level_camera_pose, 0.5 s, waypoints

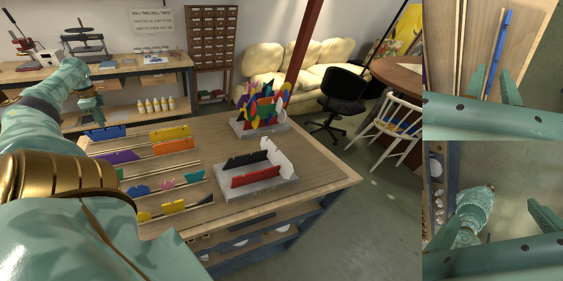R 413 230 -88, 0 100 0, 69 0 -72, 110. L -468 398 582, 2 100 0, -30 1 95, 26. Base. Head 46 41. Camera 523, 0 66 75, 100 0 0
R603557228500600500569500428110 L383600396502600500470501595026 B500500500 E500500

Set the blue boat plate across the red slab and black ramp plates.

L381604396500600501470500595026
